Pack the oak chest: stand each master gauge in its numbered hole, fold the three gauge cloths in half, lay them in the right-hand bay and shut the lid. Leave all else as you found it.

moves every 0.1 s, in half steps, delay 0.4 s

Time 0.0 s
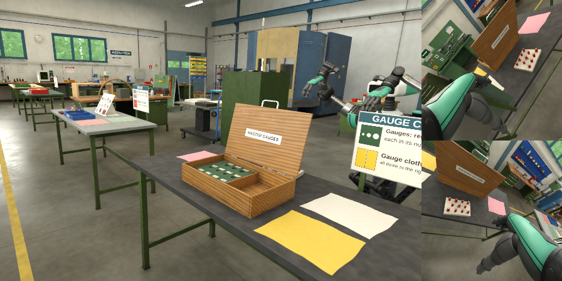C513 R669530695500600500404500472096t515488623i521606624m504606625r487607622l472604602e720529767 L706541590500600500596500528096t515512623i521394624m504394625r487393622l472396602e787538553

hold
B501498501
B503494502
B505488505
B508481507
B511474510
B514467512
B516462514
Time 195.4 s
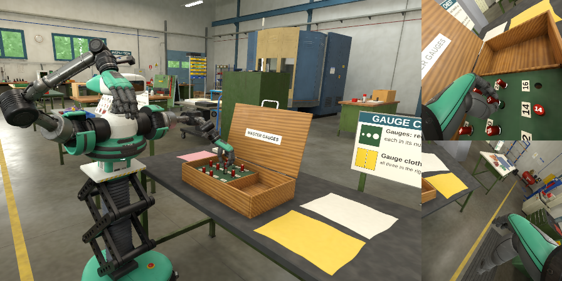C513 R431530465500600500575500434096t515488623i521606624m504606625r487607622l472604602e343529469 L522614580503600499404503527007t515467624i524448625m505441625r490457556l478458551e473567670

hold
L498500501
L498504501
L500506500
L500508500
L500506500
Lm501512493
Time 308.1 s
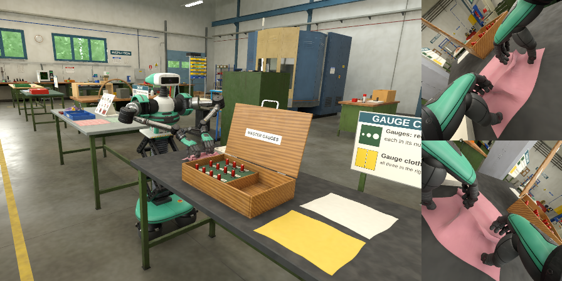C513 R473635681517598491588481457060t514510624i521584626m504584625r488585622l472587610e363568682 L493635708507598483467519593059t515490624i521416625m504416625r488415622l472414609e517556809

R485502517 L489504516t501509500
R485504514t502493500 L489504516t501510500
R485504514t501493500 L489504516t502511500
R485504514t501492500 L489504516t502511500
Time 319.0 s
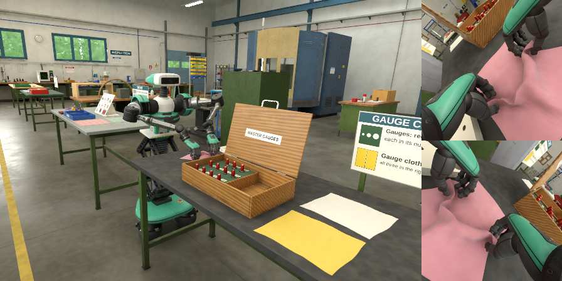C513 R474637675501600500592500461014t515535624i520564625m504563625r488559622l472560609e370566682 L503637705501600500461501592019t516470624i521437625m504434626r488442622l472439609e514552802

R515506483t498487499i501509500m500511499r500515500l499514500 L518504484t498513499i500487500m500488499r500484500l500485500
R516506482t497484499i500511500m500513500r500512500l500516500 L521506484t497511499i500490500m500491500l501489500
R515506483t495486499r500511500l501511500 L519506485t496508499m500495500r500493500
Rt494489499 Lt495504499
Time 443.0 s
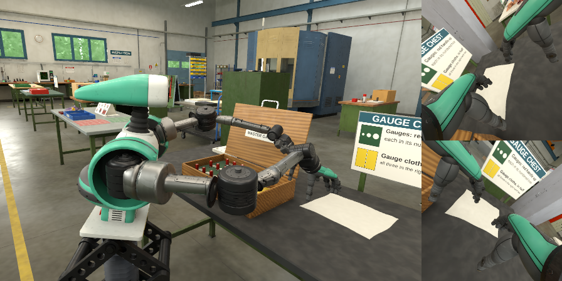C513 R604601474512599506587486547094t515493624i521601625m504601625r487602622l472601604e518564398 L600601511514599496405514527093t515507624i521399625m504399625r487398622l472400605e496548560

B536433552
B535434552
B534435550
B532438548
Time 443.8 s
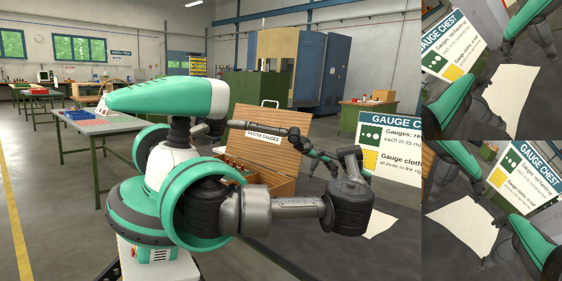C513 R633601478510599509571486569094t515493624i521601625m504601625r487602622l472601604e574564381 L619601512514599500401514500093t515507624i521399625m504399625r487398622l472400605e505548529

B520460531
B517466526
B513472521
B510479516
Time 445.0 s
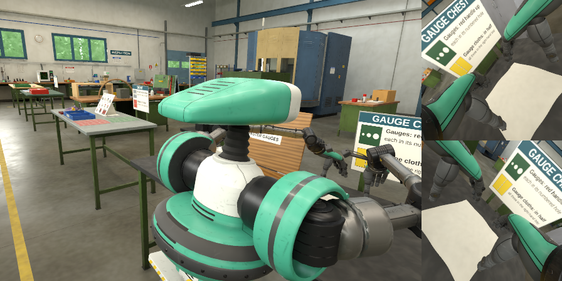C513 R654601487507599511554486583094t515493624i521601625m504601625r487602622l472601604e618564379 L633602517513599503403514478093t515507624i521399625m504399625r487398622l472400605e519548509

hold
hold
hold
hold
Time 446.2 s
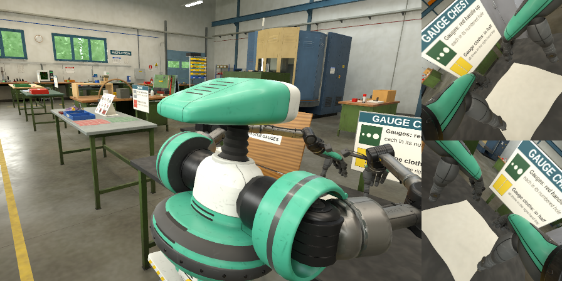C513 R654601487508599511554486583094t515493624i521601625m504601625r487602622l472601604e618564379 L633601517514599503403514478093t515507624i521399625m504399625r487398622l472400605e519548509

R501582507 L503582513500504500500e512538499
R499576506 L501578512500504500500
R498568504 L502568509500504500500
R500550503 L499550506
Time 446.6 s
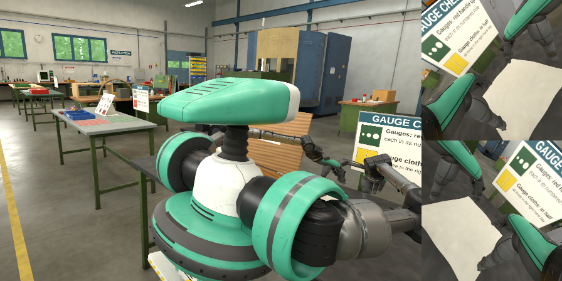C513 R654610487508599511554486583094t515493624i521601625m504602625r487602622l472601604e618567379 L633610518513599503403514480093t515507624i521399625m504399625r487398622l472400605e519553509

R498534501 L500534503
R499524498 L498524501
R499522498 L500520500
R500518500 L500516500
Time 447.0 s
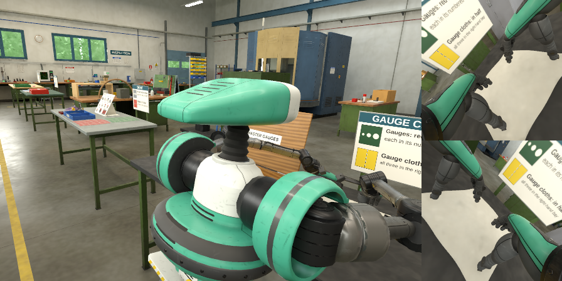C513 R654627489508599511554487583094t515493624i521601625m504602625r487602622l472601604e617574381 L634627521513599502402513483093t515507624i521399625m504399625r487398622l472400605e522561509

R500512500 L502510499
L500504500
hold
hold
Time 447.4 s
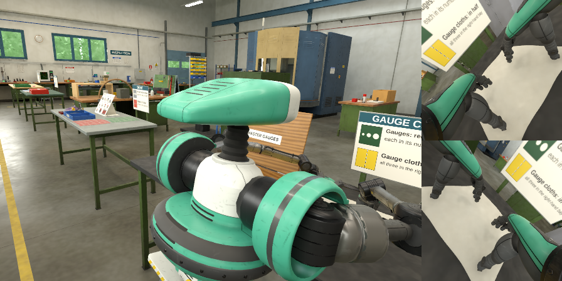C513 R654632489508599511554486583094t515493624i521601625m504602625r487602622l472601604e616577382 L634632521513599502402513483093t515507624i521399625m504399625r487398622l472400605e522565509

hold
R500504500 L500504500
R500508500 L500508500
R498510501 L499510498
R500508500 L499510498
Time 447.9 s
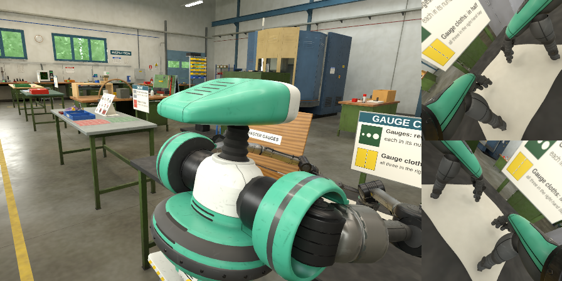C513 R654634489508599511554486583094t515493624i521601625m504602625r487602622l472601604e616578382 L634634521513599502402514483093t515507624i521399625m504399625r487398622l472400605e523566508

R500506500
hold
hold
Rt501500500 Lt500501500
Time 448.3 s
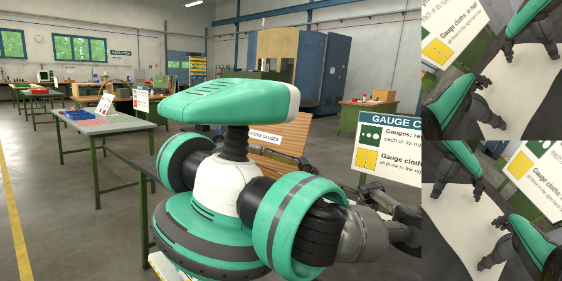C513 R654635489508599511554486583094t515492624i521601625m504602625r487602622l472601604e616578382 L634635521513599502402514483093t515507624i521399625m504399625r487398622l472400605e523566508

hold
L500504500
R499506498 L500506500t499501499
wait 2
Rt502500500
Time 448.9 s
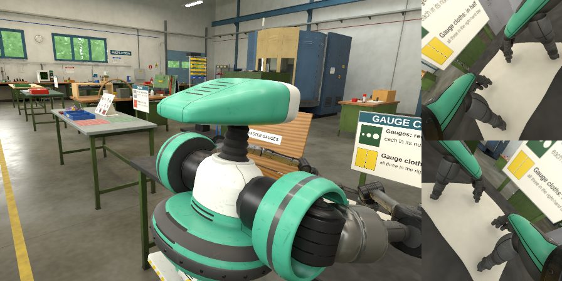C513 R654635489507599511554487583094t514492624i521601625m504602625r487602622l472601604e616578382 L634636521513599502402513483093t515507625i521399625m504399625r487398622l472400605e523567508

hold
Rt502499500
R498506497 L496504498t501500500
R491504492 L489504493t501500501
R482504484t503498500 L481504485e483480511
R473506478 L473504478t502503500e477476513
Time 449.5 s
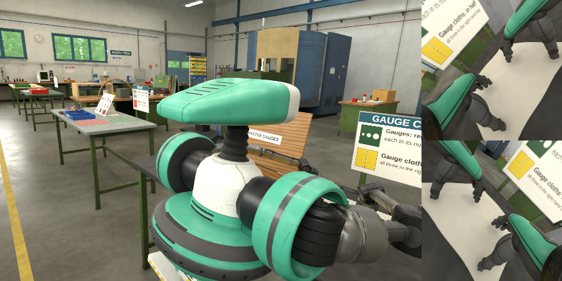C513 R654635489507599511554487583094t514493624i521601625m504602625r487602622l472601604e616578382 L634636521513599502402513483094t514508624i521399625m504399625r487398622l472400605e523567508

R469506473t503495499 L466506473e471476515
R467504470t503495498 L464506470t504507498e471480515
R467504470t502495498 L464506470t504507498
R465504471t502493498 L464506470t505508498
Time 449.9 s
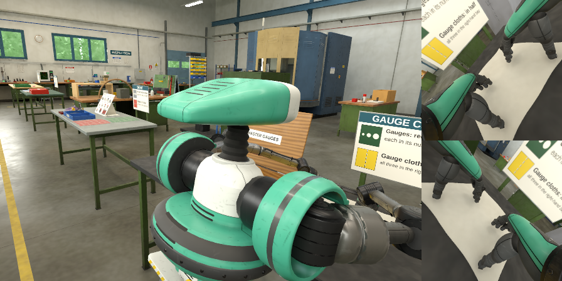C513 R652635487508599511554486583091t514496625i521601625m504602625r487602622l472601604e617578380 L631636519513599502402513483089t512503625i521399625m504399625r487398622l472400605e522565509

R467504470t500495499 L465504471
R468502472t499498500 L462504471t506507498
R469500473 L462504471
R468500475t499500500 L464504470t504506498
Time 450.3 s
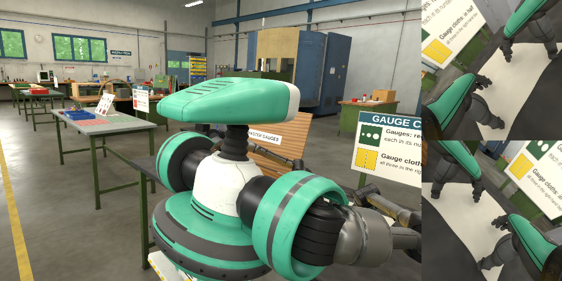C513 R645636482508599511554486583094t517492624i521601625m504602625r487602622l472601604e618578373 L625636513513599503402514483091t513505624i521399625m504399625r487398622l472400605e516560512

R468500475 L465504471
R470500475t499500500 L468504472t503504499e475498510
R478500479 L474504480t503503500
R486500488 L482504486t502502500
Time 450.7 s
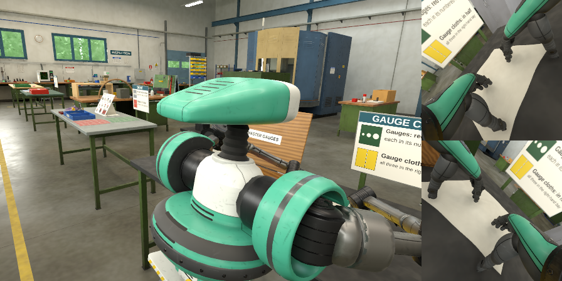C513 R639636476508599511554486583096t516491624i521601625m504602625r487602622l472601604e619578367 L618636508513599502402513483094t516508624i521399625m504399625r487398622l472400605e510559515

R494500495t501500500 Lt502502500
Lt502502499
R500500500502500499500 Lt503502499
R500500500 Lt503501500
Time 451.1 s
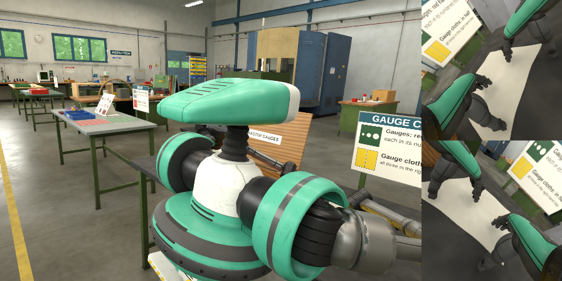C513 R634636471508599511554486583095t514492624i521601625m504602625r487602622l472601604e620579362 L612636503513599502402513483093t516507624i521399625m504399625r487398622l472400605e506559516

Lt503500501
L499504498t503498501
R500494500 L499500498
R501488502t502500500 L499494498
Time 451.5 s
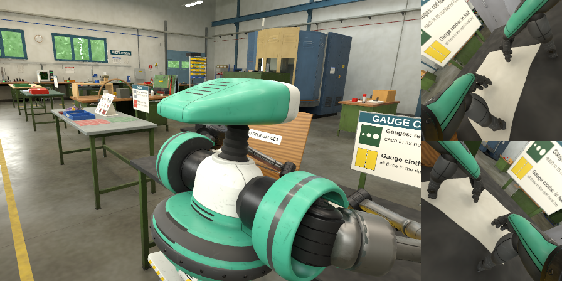C513 R633636471508599512554486583095t514492624i521601625m504602625r487602622l472601604e620579361 L612636503513599502402513483092t515506624i521399625m504399625r487398622l472400605e505559517

R508478507t501500500 L500486500500500497500
R515476516 L504478505
R529482531t499500500 L511478517t498502500
R539492541 L518484526t497503500
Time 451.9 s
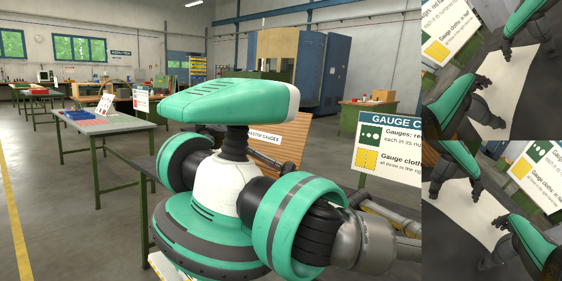C513 R633635471508599512554486583095t515492624i521601625m504602625r487602622l472601604e620579361 L611636503513599502402513483091t515505625i521399625m504399625r487398622l472400605e505559517

R545498548 L521498530
R545500548500500500500 L516508523
R540504542 L508514514
R534508534 L501514504
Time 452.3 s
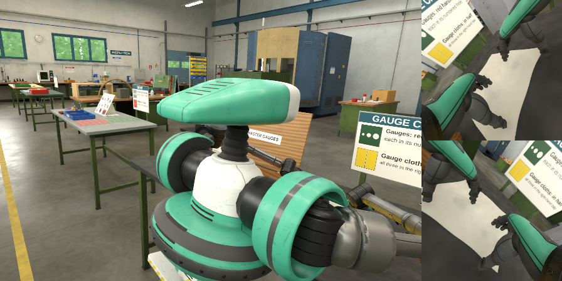C513 R637632475508599512554486583095t515492624i521601625m504602625r487602622l472601604e620577364 L613632505514599502402514483092t517506625i521399625m504399625r487398622l472400605e504557517

R520512520 L500512500
R506516508 L499510498e506498498
R500518500 L500508500e506498498
R499516498 L500508500
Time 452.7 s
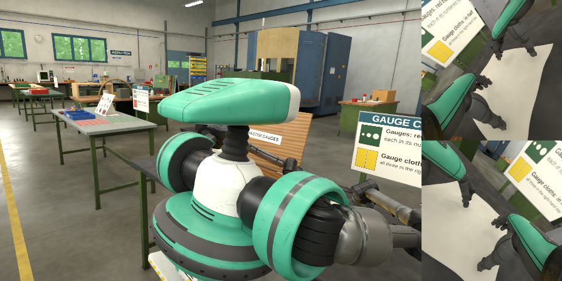C513 R646632485508599511554486583094t515492624i521601625m504602625r487602622l472601604e618577374 L616634509514599502402514483093t515507625i521399625m504399625r487398622l472400605e507558516

R500510500 L500508500
R500510500 L500508500
L500510500
Rt501500500
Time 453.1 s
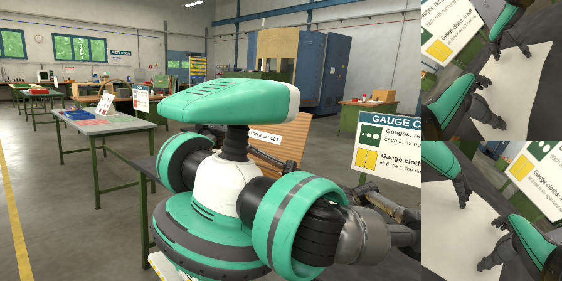C513 R648635486508599512554486583094t515492624i521601625m504602625r487602622l472601604e617578377 L616636509514599502402514483094t515508624i521399625m504399625r487398622l472400605e508558516

Lt501500500
hold
L498508501
R499508496 L497508500
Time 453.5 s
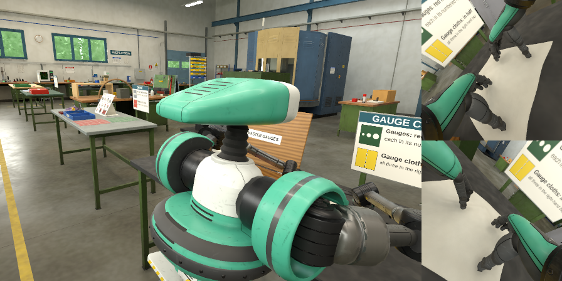C513 R648635486508599512554486583094t514492624i521601625m504602625r487602622l472601604e617579378 L616636509514599502402514483094t514508624i521399625m504399625r487398622l472400605e508558516

R497508492 L495508496
R490508487t502500500 L489508493t502501500
R484510482 L486508488
R480510480t502496499 L483508485t504504499
R477510477t503492499 L481508482
R477510477t503489498 L480508480t506508498
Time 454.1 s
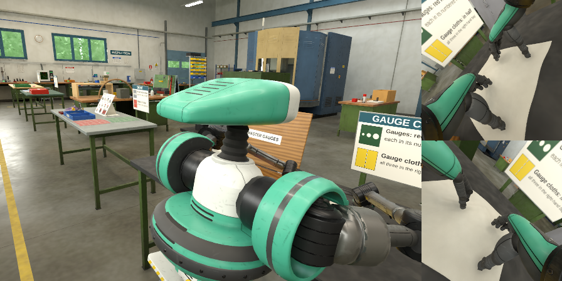C513 R647635486508599512554486583092t514495625i521601625m504602625r487602622l472601604e617579377 L615636508513599502402514483092t513506625i521399625m504399625r487398622l472400605e508558516

R479510476t504487497 L480508480t507509498
R479510476t504487497 L478508482t508509498
R476510476t504487497 L480508480t508509498
R476510476t503487497 L480508480t507509498
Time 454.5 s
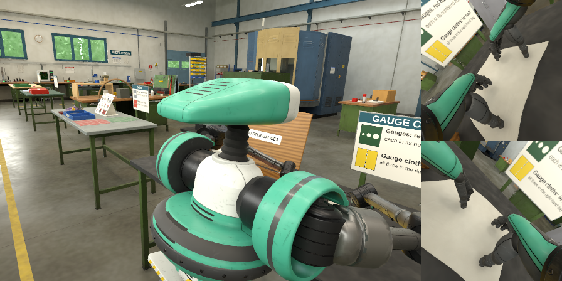C513 R644635483508599512554486583086t513501626i521601625m504602625r487602622l472601604e618579373 L613636506514599503402514483089t512502625i521399625m504399625r487398622l472400605e505559517

R477508477t503489497 L480508480t507509498
R479508476t502490497 L480508480
R479508476 L480508480
R479506476t501494498 L479508483e491500502
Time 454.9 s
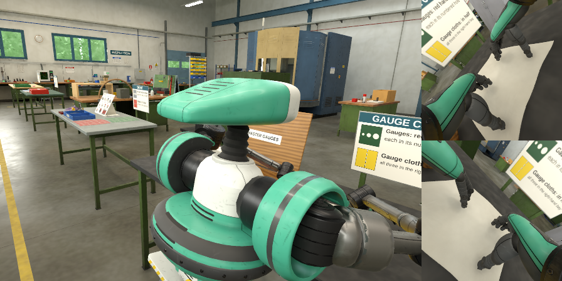C513 R640635479508599512554486583093t515493625i521601625m504602625r487602622l472601604e619579369 L609636502514599503402514484092t514506624i521399625m504399625r487398622l472400605e502559518

R477506477t500495498 L478508482e491500502
R478506479t500496498 L480508480e485504504
R480506480t500497499 L481508482
R485506484t501497499 L485508487t506505498
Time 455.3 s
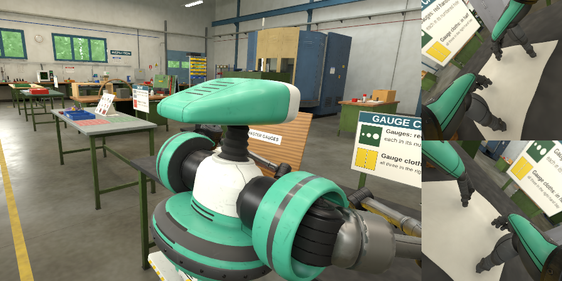C513 R637636475508599512554486583096t517489624i521601625m504602625r487602622l472601604e619579365 L606636499514599503402514483094t515508624i521399625m504399625r487398622l472400605e500560518

R490506487t501497499 L487508490t505505499
Rt501497499 Lt505505499
Rt501496499 Lt505504499
Rt501496499
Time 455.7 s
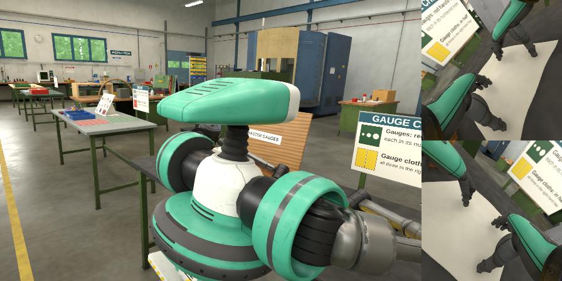C513 R633636471508599512554486583096t515490623i521601625m504602625r487602622l472601604e620579361 L603636496514599503402514484095t515509624i521399625m504399625r487398622l472400605e498560519

Rt501497499
R498508497
R495508494t501498499 L496508495t505504499
R491506492t502499500 L492508493t505503499
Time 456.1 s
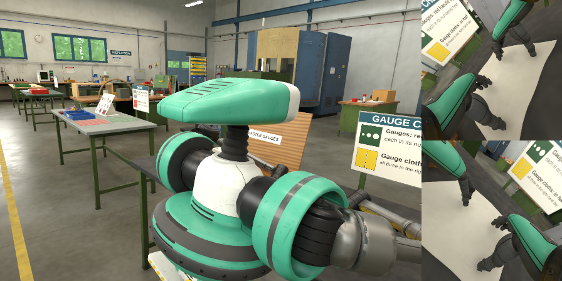C513 R632636470508599512554486583094t515493624i521601625m504602625r487602622l472601604e620579360 L602636495514599503402514484093t515507624i521399625m504399625r487398622l472400605e497560519

R487506487t502500501 L487508487t506501500
R482508481t503500501 L482508484t507501500
R480508478t504499500 L480508480t507500501
R476508476 L480508480t508501500
R476508476t505493499 L480508478t509503500
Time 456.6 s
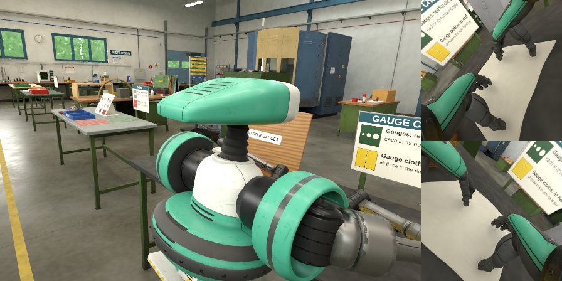C513 R631636470508599511554486583092t514494624i521601625m504602625r487602622l472601604e620579359 L601636495514599503402514484093t515507624i521399625m504399625r487398622l472400605e497560519

R477508477 L478508479
R477508477t504492499 L478508479t510506500
R477508477t504492499 L478510479
R476508476 L478510479t509507499
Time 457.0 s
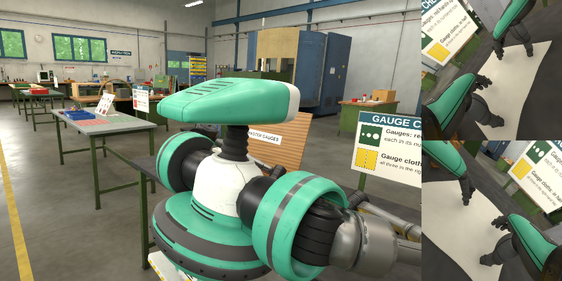C513 R628635466508599512554486583082t514504626i521601625m504602625r487602622l472601604e620579356 L598636492514599503402514484086t513500625i521399625m504399625r487398622l472400605e495561519

R476508476 L478510479t509509498
R476508476 L478510479t509510498
R477508477 L478510479t509511498e493504501
R477508477 L478510479
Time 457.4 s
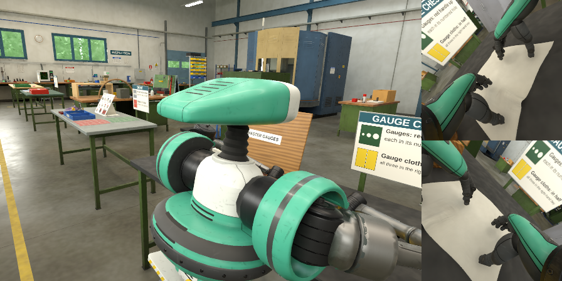C513 R625635463508599512554486583082t516504626i521601625m504602625r487602622l472601604e619579353 L595635489514599503402514484083t515497626i521399625m504399625r487398622l472400605e493561520

R476508476 L478510479
R476508476t501492499 L478510479
R477508477 L477510477t507509499
R477508477 L478510479
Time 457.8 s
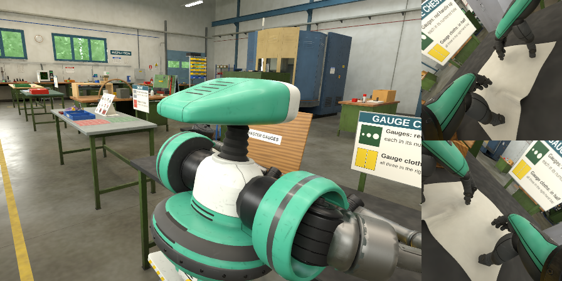C513 R620635459508599512554486583082t518504626i521601625m504602625r487602622l472601604e619579349 L592635486514599503402514484083t517497626i521399625m504399625r487398622l472400605e491562520

R476508476 L477510480t506509499
R478508474t501492499 L477510480
R477508477 L478510479t506511498
R484508482t500491499 L482510484t506512498
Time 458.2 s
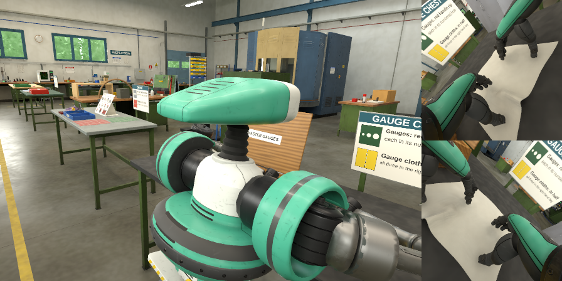C513 R617635455508599512554486583082t518504626i521601625m504602625r487602622l472601604e618579346 L589635483514599503402514484083t517497626i521399625m504399625r487398622l472400605e489562520

R487508487 L487510487t506512497
L491510492t506512498
Lt506512498
hold
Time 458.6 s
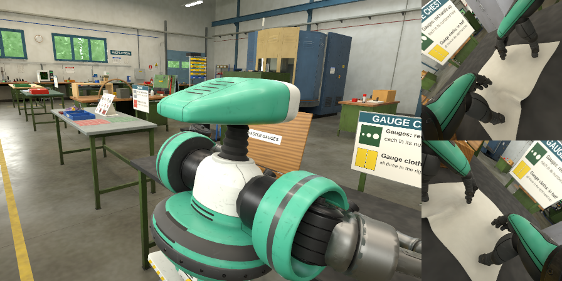C513 R612635451508599512554486583081t517505626i521601625m504602625r487602622l472601604e618580343 L585635479514599503402514484082t517496626i521399625m504399625r487398622l472400605e488563520

hold
Lt505510498
R496508495t500489499
R497506492 L492508499
R500504490t500488498 L490506500t504509498
